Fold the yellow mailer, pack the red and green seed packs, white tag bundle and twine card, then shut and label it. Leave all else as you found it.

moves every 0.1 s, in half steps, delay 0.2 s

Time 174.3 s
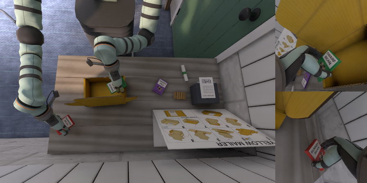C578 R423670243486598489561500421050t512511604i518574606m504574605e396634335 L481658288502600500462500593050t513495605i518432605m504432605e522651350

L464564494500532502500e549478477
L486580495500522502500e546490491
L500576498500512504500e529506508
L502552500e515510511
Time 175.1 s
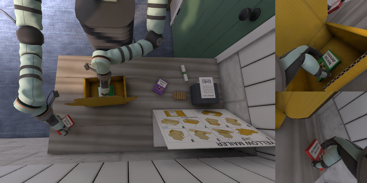C578 R423670243486598489561500421050t512511604i518574606m504574605e396634335 L470680286501600500489500599051t513495605i518432606m504432605e531649348

Lt500501500i500498500m500498500
Rt502520497m500490498 Lt500502500i500497500m500497500
Lt500508500i500490500m500489500
Lt500507500
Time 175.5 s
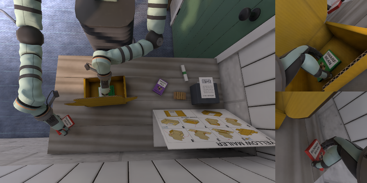C578 R423670243486598489561500421050t512511604i518574606m504574605e396634335 L470680286500600500489500599055t513498605i518429606m504430605e531649348

Lt500503500
Lt500498500
hold
hold
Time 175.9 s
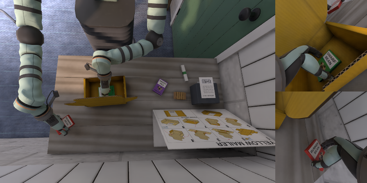C578 R423670243486598489561500421050t513511605i517574606m504573604e396634335 L470680286500600500489500599070t513502605i518420606m504419605e531649348

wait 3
L502498502
hold
hold
R501460524500506500500 L502450504
R501430546500514500500 L506406504500502500500
R492442573500520500500 L527402508t500497500i500502500m500502500
R486468593500524500500 L553416513500502500500t499500500i500500499m500501500e522494497
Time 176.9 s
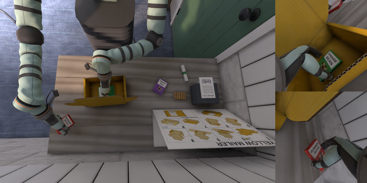C578 R423665246486598490558500419050t513511605i517574606m504573604e393637338 L471673286500600500490500599069t513502605i518420606m504419605e530648347

R482482601502526500500 L579446515t500495500i500503500m500502500e551500507
R488486603502526500500e496552558 L599472516502502500500t500501500i500499500m500499500
R516488595502526500500e521548549 L607484518502504500500
R545490581502526502500 L607488520m500499500
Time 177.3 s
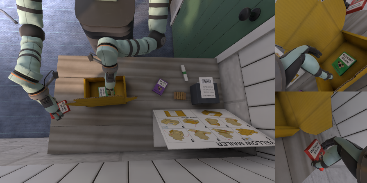C578 R419658266484598492543499410050t513511605i517574606m504573604e389650352 L484659288500600500491500600065t513499605i518421605m504421605e540649350

R574492560502528502500 L609492517500502498500
R595494540502528500500e562504492 L609496515
R604496528502524500500e544486473 L607498516
R602500522502520500500e540478465 L605496514502502500500
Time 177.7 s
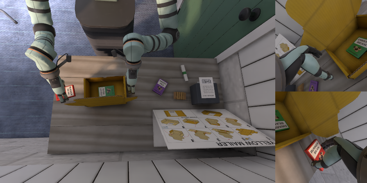C578 R432657282483598495523499403050t513511605i517574606m504573604e400655356 L508657292500600499494500600068t513501605i518420605m504420605e559649359

R601502516502512500500e534470460 L605496512
R601506512e527462454 L605498510500502498500
R597520510500500498500e519460455 L604500500500502498500
R583538509e512462459 L601502488500502500500
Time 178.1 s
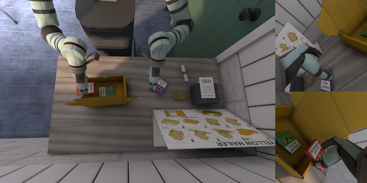C578 R455658286482598498511500401050t513511605i517574606m504573604e408649347 L532657294499600500495500600069t513501605i518420605m504420605e575644371

R551566507e499480480 L599504474500502500500
R518584505e488500501 L596504464
R500566504e486506505 L594506460498502498500
R496536504t500515498i500493500m500493499 L588514463
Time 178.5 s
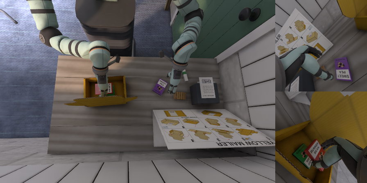C578 R470672287482598498510500401050t513511605i517574606m504573604e409645343 L558659289499600501497499600069t513501605i518420605m504420605e582640377

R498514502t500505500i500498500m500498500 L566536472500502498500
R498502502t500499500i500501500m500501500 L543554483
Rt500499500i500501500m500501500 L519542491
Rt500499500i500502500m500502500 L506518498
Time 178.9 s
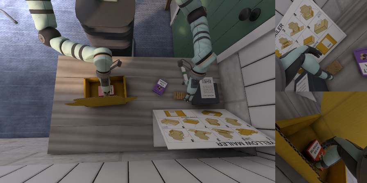C578 R470678288483598498511500401052t513510605i517574606m504574604e408646344 L573665283500600501499499600069t513501605i518420605m504420605e582639376

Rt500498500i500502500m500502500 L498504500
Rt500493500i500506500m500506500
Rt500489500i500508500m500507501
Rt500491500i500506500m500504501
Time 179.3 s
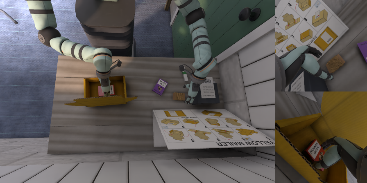C578 R470678288483599498511500401057t513507605i518577606m504576604e408646344 L575670282500600500499500600069t513501605i518420605m504420605e582640376

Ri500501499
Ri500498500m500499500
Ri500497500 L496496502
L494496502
